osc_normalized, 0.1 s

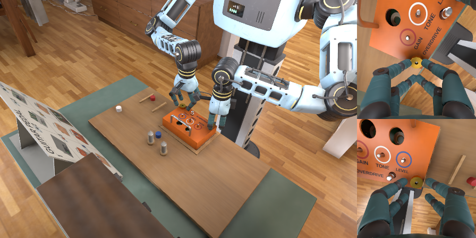R 342 -54 82, -3 0 -100, 23 -97 -1, 34, tips 19 -25 132, 19 26 131, -19 26 131, -19 -26 131. L 351 106 82, -2 5 -100, -89 -46 0, 17, tips 19 16 130, 19 -17 130, -19 -5 130, -19 5 130. Base. Camera 875 367 665, -54 -46 -71, -68 73 5

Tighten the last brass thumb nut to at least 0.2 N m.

[0.000, 0.000, 0.000, 0.000, 0.000, 0.000, 0.33, 0.000, 0.000, 0.000, 0.000, 0.000, 0.000, 0.000, 0.000, 0.000, 0.000, 0.000, 0.000, 0.006, 0.003, 0.000, -0.006, 0.000, -0.105, 0.97, 0.000, 0.000, 0.000, 0.000, 0.000, 0.000, 0.000, 0.000, 0.000, 0.000, 0.000, 0.000, 0.000, 0.000, 0.000]
